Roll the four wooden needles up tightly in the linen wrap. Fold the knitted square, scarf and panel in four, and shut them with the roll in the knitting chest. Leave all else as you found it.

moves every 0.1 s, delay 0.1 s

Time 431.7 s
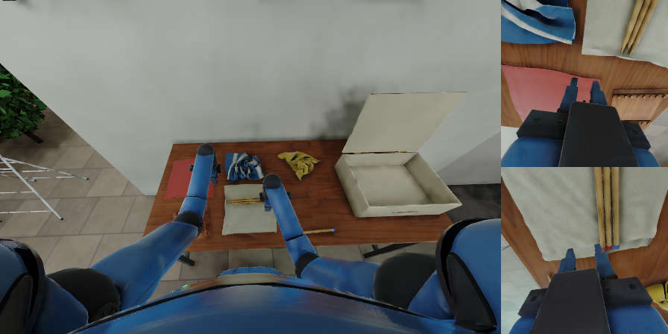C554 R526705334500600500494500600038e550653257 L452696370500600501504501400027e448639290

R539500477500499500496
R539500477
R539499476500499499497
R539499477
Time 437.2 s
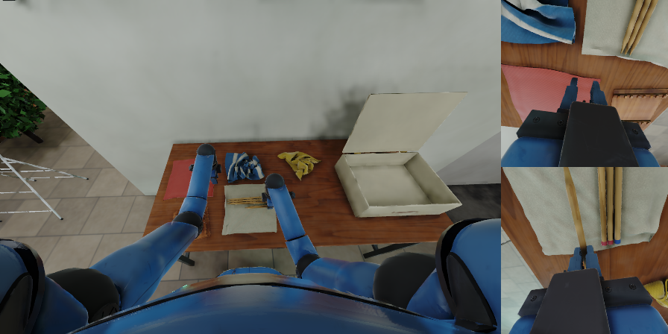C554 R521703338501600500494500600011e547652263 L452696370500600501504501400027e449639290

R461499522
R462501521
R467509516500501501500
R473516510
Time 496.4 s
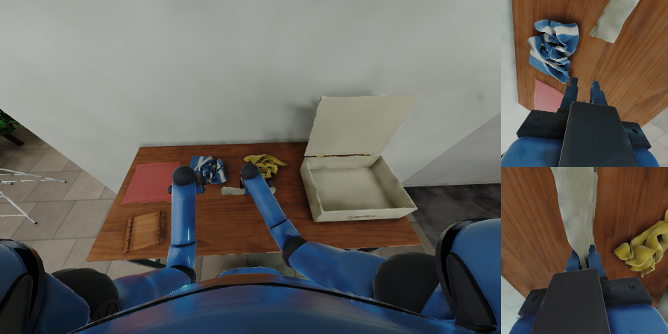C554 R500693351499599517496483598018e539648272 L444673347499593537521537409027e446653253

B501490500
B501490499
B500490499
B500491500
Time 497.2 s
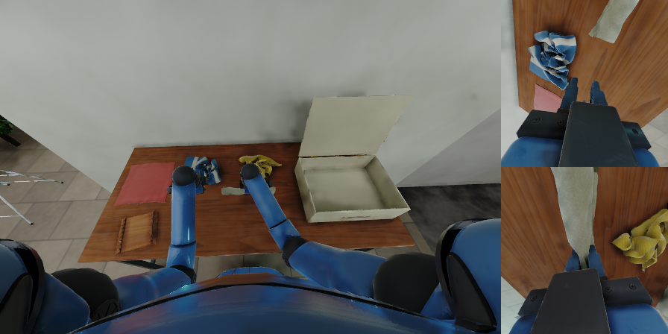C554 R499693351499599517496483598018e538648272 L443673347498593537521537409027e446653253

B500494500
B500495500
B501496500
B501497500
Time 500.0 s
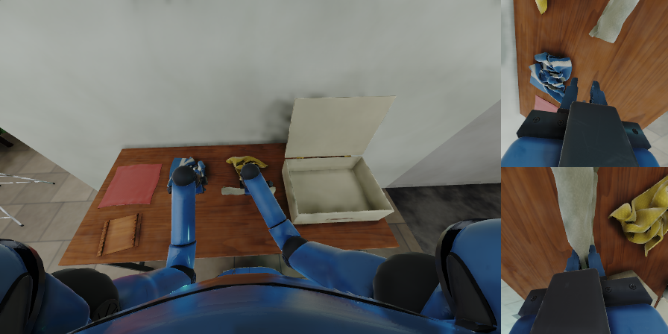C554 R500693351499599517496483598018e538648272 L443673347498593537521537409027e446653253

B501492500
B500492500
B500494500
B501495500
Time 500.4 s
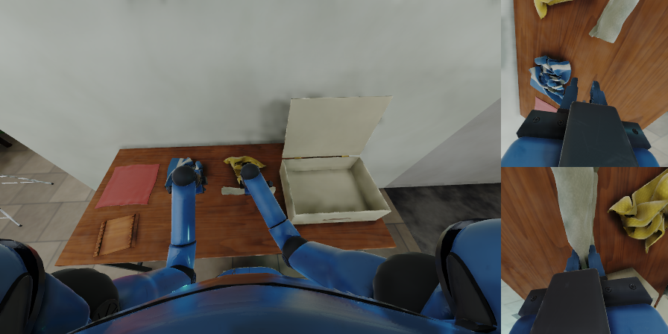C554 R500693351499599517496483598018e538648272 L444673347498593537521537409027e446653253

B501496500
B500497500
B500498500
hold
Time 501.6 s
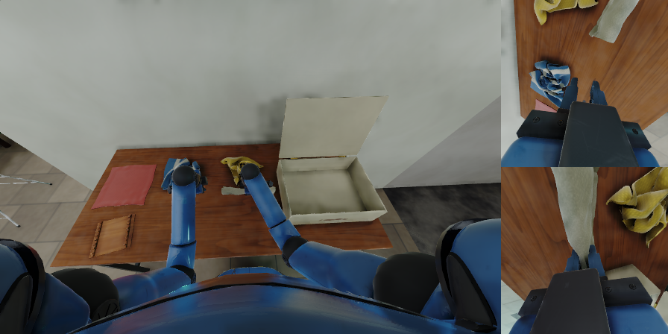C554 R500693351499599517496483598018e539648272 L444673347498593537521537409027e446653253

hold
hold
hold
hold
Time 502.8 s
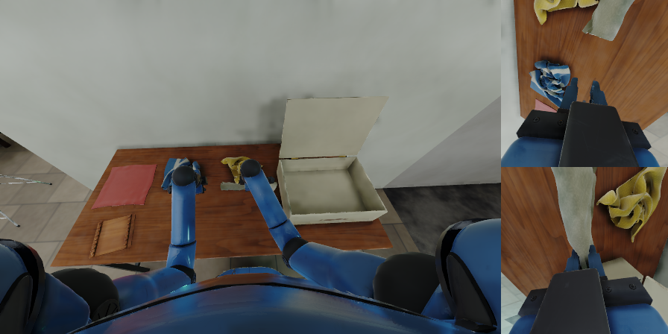C554 R500678352499597526495474596018e538649271 L443673347498593537521537409027e446653253

R501466501506500500500
R502466502506500500500
R504467502505500500500
R511471503505499500500
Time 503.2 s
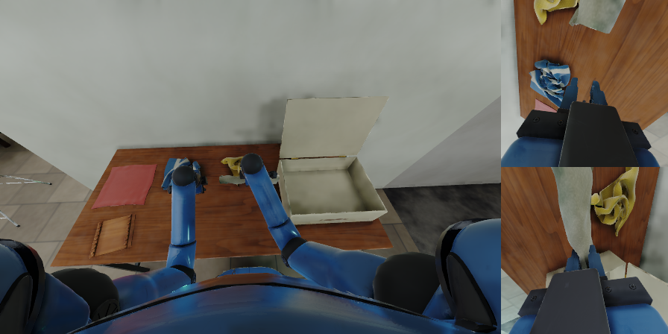C554 R501663352499594534495466594018e537648273 L444673347498593537521537409027e446653253

R520477504505499500500
R528487504504500500500
R532494505
R533498505502500500500
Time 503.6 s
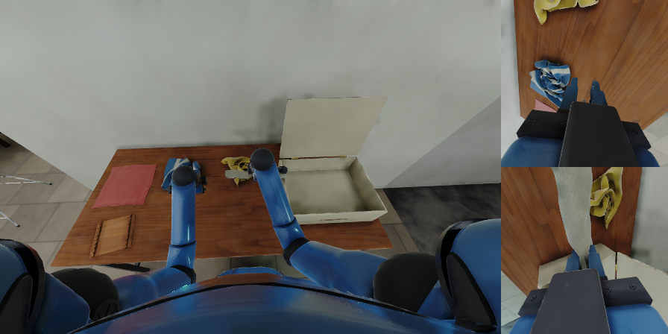C554 R512657354498592539495461592018e541649272 L444673347499593537521537409027e446653253

R533499505502500500500
R533499505502500500500
R533499505502500500500
R533499505502500500500
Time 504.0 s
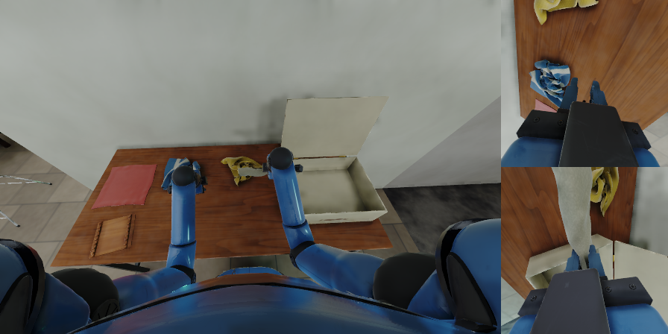C554 R527657357498591541495459591018e546650270 L444673347499593537521537409027e446653253

R533498505502500500500
R533498505502500500500
R533499505502500500500
R533499505502501500500
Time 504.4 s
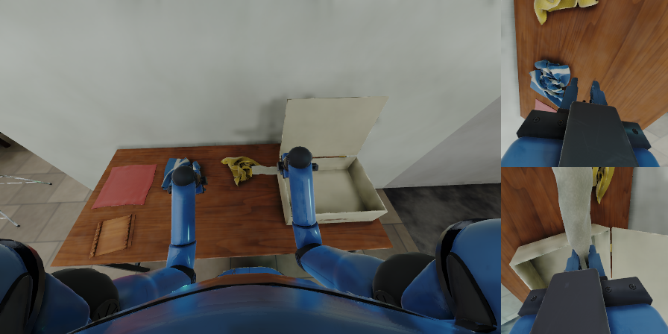C554 R540656359497590543495456590018e550651270 L444673347499593537521537409027e446653253

R533499505502500500500
R533499505502500500500
R533499505502500500500
R532500505503500500500
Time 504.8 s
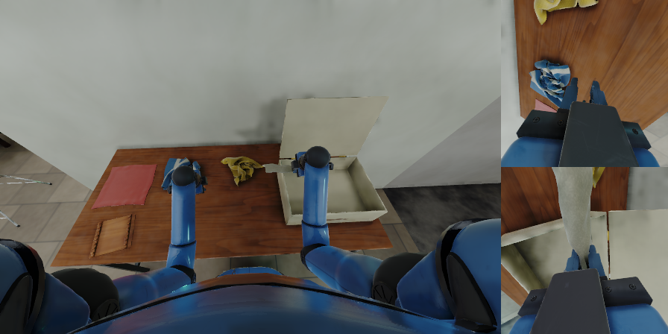C554 R556656362497589546495454589018e555651270 L444673347499593537521537409027e446653253

R533501504503500500500
R533502504503500500500
R533503505503501500500
R532504505504501500500
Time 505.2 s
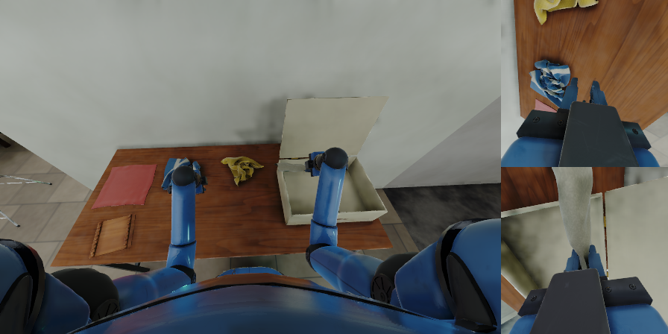C554 R571657364497587550495450587018e559651269 L444673347499593537521537409027e446653253

R532504504504500500500
R533503504504500499500
R533503505504500499500
R532504505504500500500
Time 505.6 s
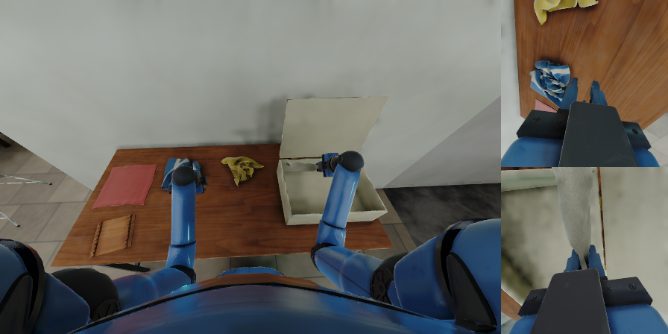C554 R585659366497584555495445584018e563650269 L444673347499593537521537409027e446653253

R532505504504500500500
R529511504504500500500
R523518503505500500500
R513525501506500500500
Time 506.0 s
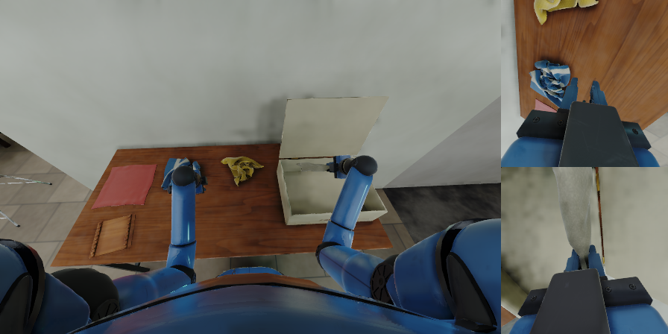C554 R598664368496580560495440580018e566650268 L443673347498593537521537409027e446653253

R505529500507501500500
R500532500506501500500
R499532500506500500500
R499532501506500500500
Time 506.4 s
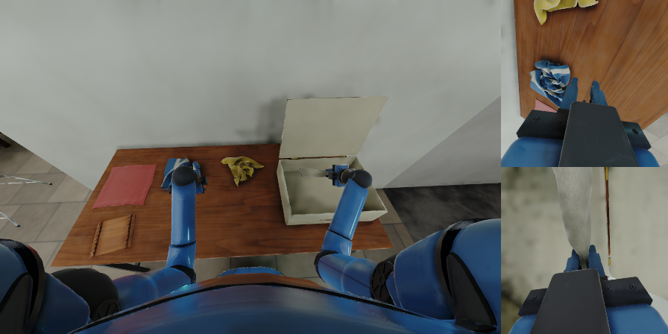C554 R599678368497575567496433574018e564652261 L444673347498593537521537409027e446653253

R500532503505500500500
R500530508504500500500
R499529513503500500500
R499527517502500500500
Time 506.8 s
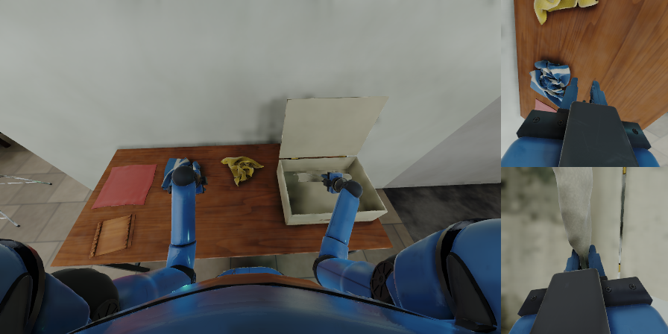C554 R599691371496571571496429571018e563653259 L443673347498593537521537409027e446653253

R498525519
R498523522501500500500
R499520524501500500500
R499516525501500500500
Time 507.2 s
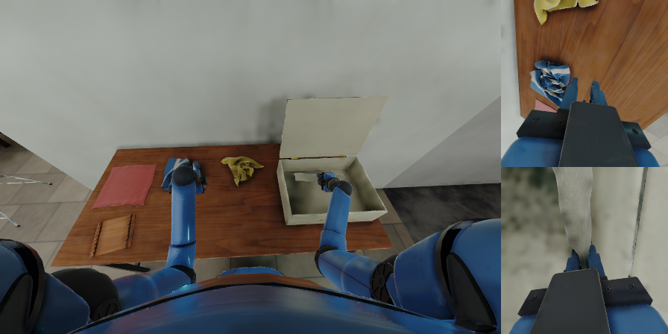C554 R598703382496569572496428569018e566650268 L444673347498593537521537409027e446653253

R498512523501500500500
R499508518501500500500
R499505513
R499502506
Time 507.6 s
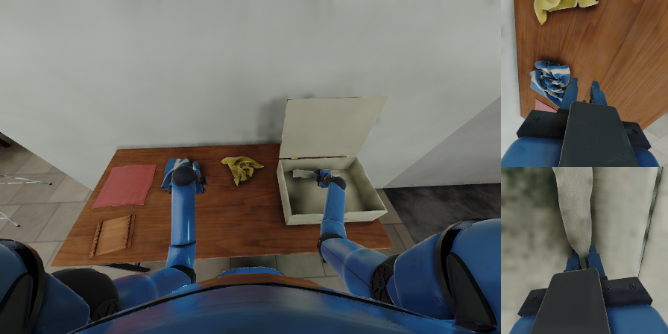C554 R598707389496569573496427568018e568648275 L443673347498593537521537409027e446653253

hold
R500499499
hold
R500499500501500500500
hold
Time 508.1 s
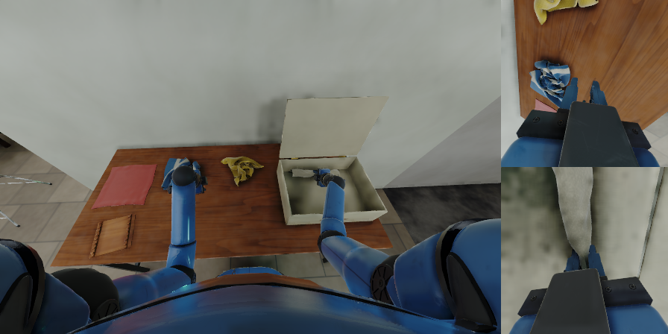C554 R598707391496568573496427568018e569647277 L444673347498593537521537409027e446653253

hold
hold
hold
hold
hold
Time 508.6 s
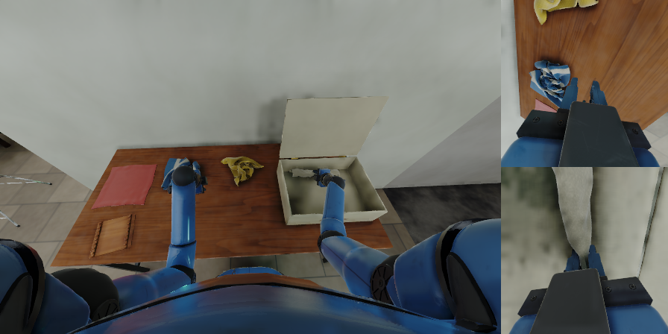C554 R598707391496568573496427568018e569647277 L444673347498593537521537409027e446653253

hold
hold
hold
hold
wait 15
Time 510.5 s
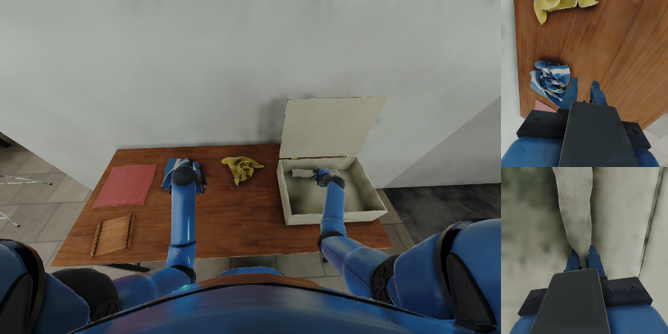C554 R598707391496568573496427568018e569647277 L444673347498593537521537409027e446653253

hold
hold
hold
hold
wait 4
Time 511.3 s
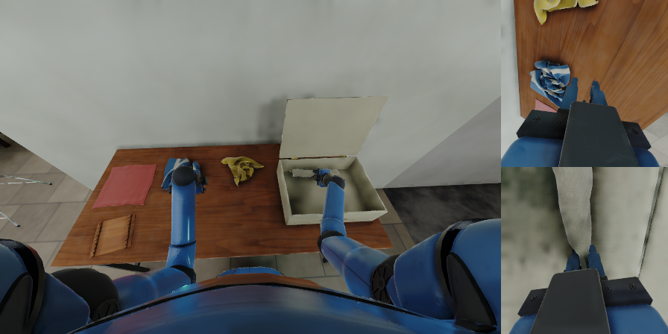C554 R598707391496568573496427568018e569647277 L444673347498593537521537409027e446653253

hold
hold
hold
hold
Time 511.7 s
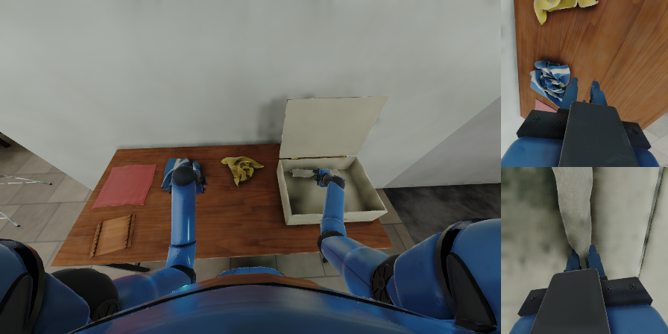C554 R598707391496568573496427568018e569647277 L444673347498593537521537409027e446653253

hold
hold
hold
hold
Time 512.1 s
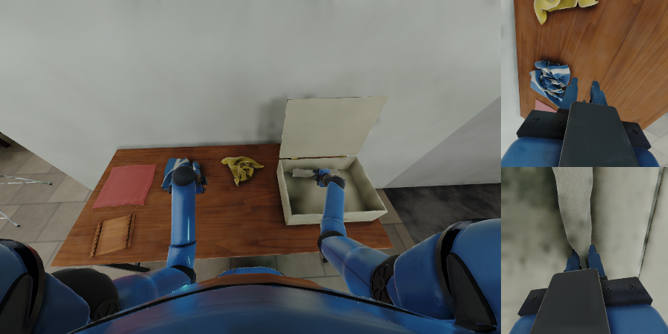C554 R598707391496568573496427568018e569647277 L444673347498593537521537409027e446653253

hold
hold
hold
hold
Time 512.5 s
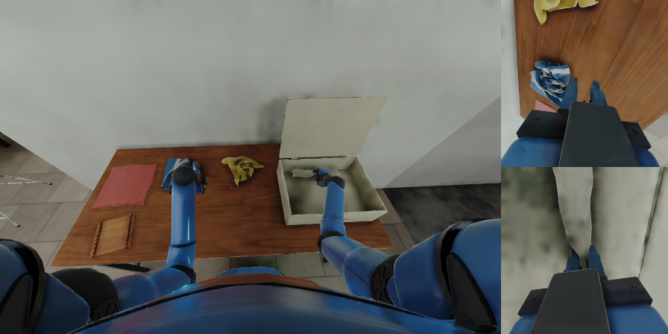C554 R598707390496568573496427568018e569647277 L444673347498593537521537409027e446653253

hold
R500501500
R500502501
R500502501501500500500
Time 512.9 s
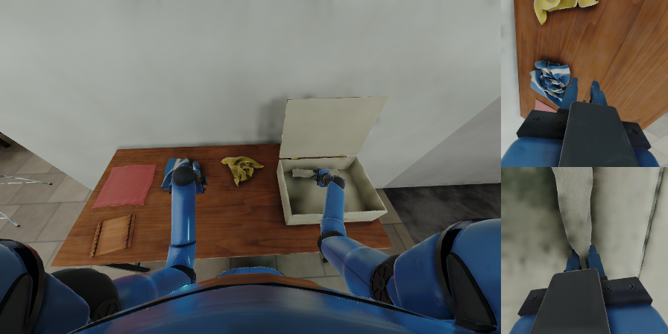C554 R598708391496568573496427568018e569647277 L444673347498593537521537409027e446653253

R500502501
R500502501501499500500
R500502501
R500502501501500500500
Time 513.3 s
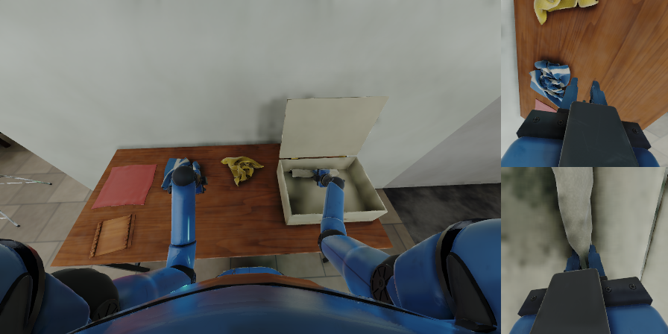C554 R598709391496567574496426567018e569647278 L444673347498593537521537409027e446653253

R500502501
R499502501
R499502501501500501500
R500502502
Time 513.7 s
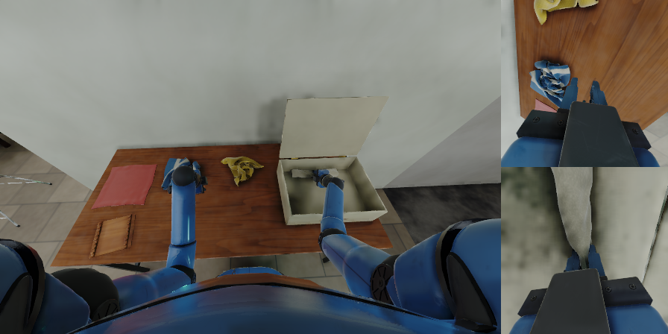C554 R597710392496567574496425567018e569646279 L444673347498593537521537409027e446653253

R500502502501500500500
R500503501
R500503501501500500500
R500502501
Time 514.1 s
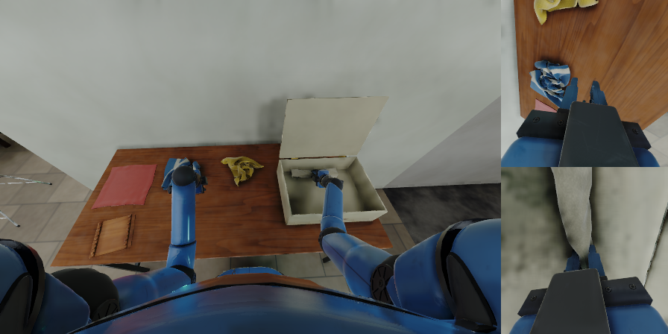C554 R598712393496566575496425566018e570646280 L444673347498593537521537409027e446653253

R499503501
hold
R500500500500500500500
hold
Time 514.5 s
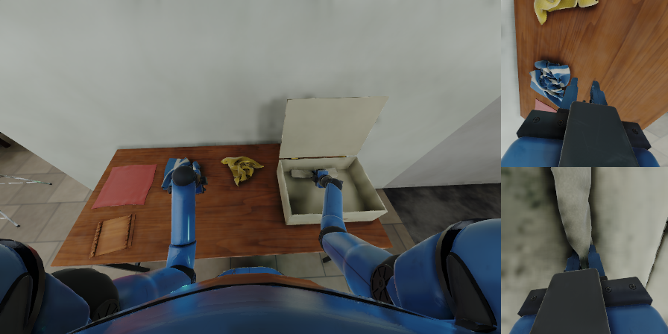C554 R598712393496565576496424565018e570645280 L444673347498593537521537409027e446653254

hold
hold
hold
hold
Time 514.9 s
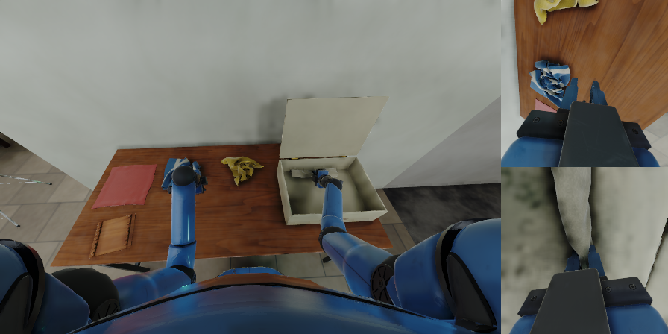C554 R598712393497565576496424565018e570646280 L444673347498593537521537409027e446653253

hold
hold
hold
hold
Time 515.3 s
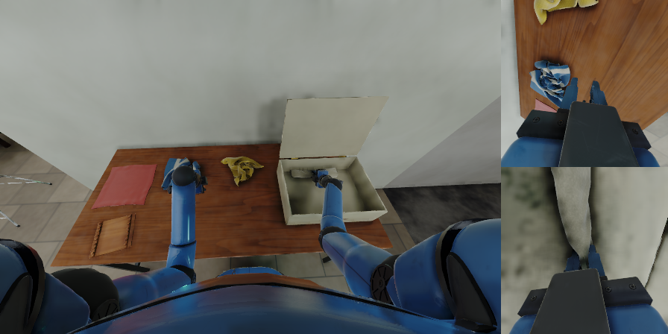C554 R598712393496565576496424565018e570646280 L444673347498593537521537409027e446653253

hold
hold
hold
hold
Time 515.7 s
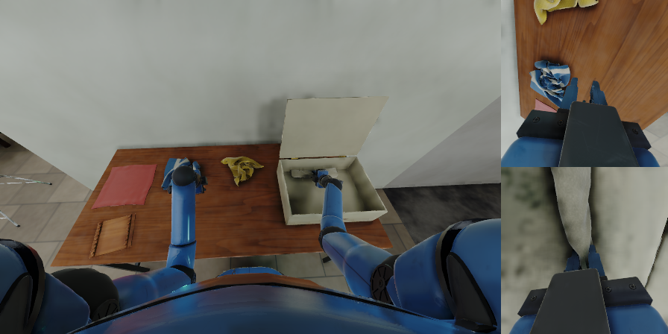C554 R598712393496565576496424565018e570645280 L444673347498593537521537409027e446653253

hold
hold
hold
hold
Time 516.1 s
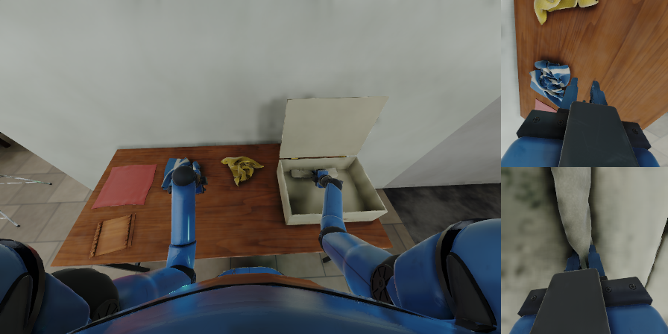C554 R598712393497565576496424565018e570645280 L444673347498593537521537409027e446653253

hold
hold
hold
hold
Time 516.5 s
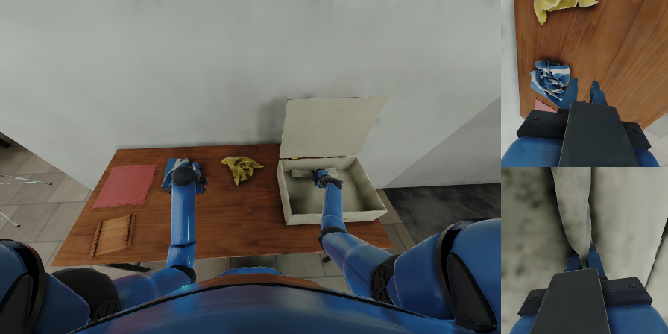C554 R598712393497565576496424565018e570645280 L444673347498593537521537409027e446653253

hold
hold
hold
hold
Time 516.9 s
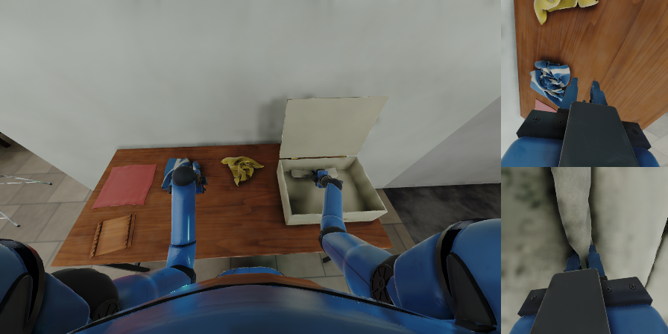C554 R598712393497565576496424565018e570645280 L444673347498593537521537409027e446653253

R500499500500500501510
R500499500500500501504
R500499500
hold
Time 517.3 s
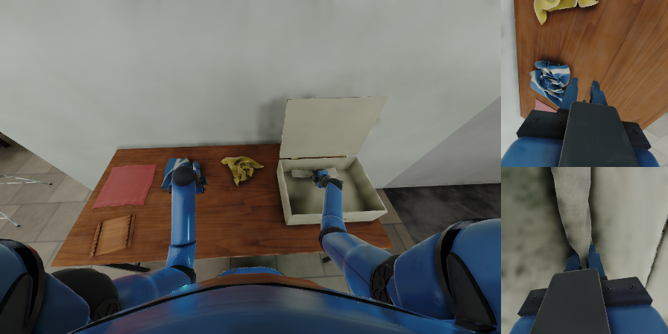C554 R598712393496565576496424565018e570646280 L444673347498593537521537409027e446653253

hold
hold
hold
R500500500500500500503
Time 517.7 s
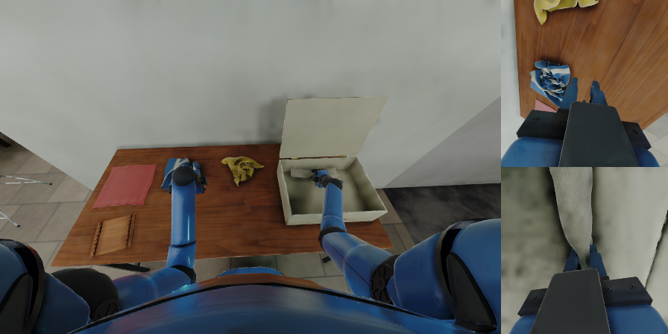C554 R598712393496565576497424565022e570646280 L444673347498593537521537409027e446653253

R500499500
R500499501500500500506
R500498501
R500499501500500500506
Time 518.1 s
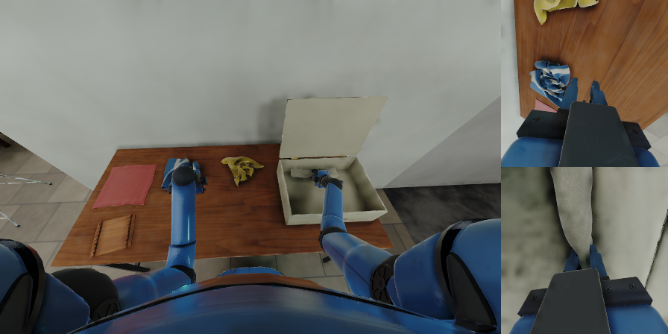C554 R597711393496565576497424565028e570645280 L444673347498593537521537409027e446653253

R500499501
R500500501500500500503
R500499501
hold
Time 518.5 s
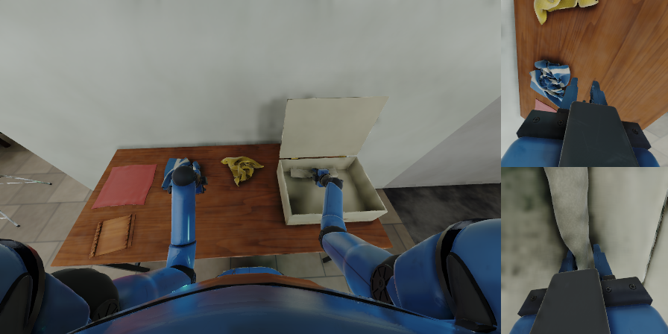C554 R598711394496565576497424565033e570645280 L444673347498593537521537409027e446653253

R500499501
hold
R500497500
R500496498
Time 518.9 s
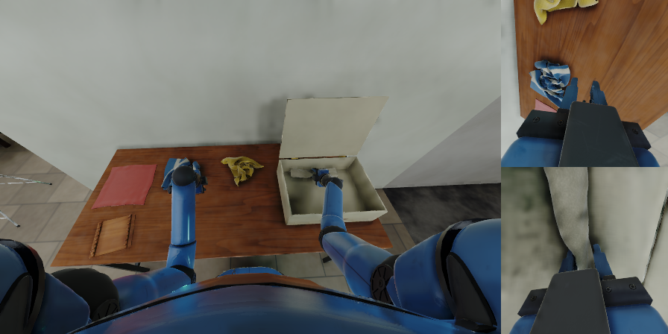C554 R597711394496565576497424565034e570645280 L444673347498593537521537409027e446653253

R501496496
R501495495
R500494494
R500493493
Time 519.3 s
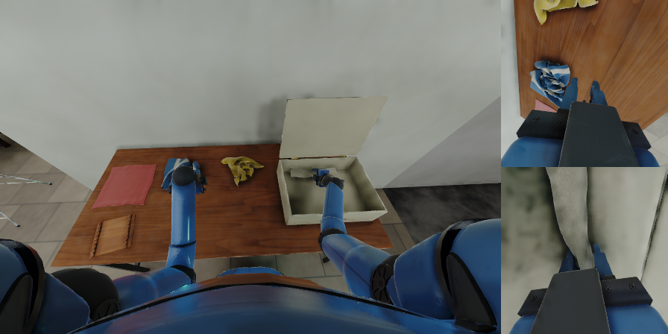C554 R598709392496565576497424565034e569647277 L444673347498593537521537409027e446653253

R500494492
R501493492
R501493492
R500493492
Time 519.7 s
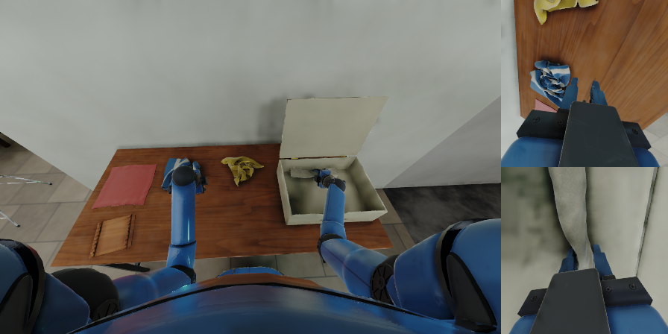C554 R598706389496565576497424565034e568649273 L444673347498593537521537409027e446653253

R500492492
R500492490
R501491490
R500491490
